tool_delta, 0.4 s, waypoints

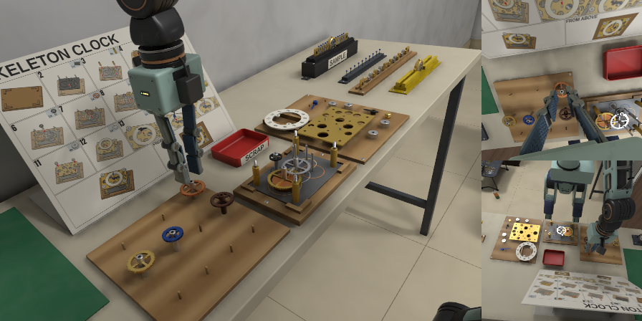R -126 328 513, 0 100 0, 56 0 83, 22. Base. Camera 396, -6 53 84, 99 11 0

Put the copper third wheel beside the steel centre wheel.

R499501520500500500485
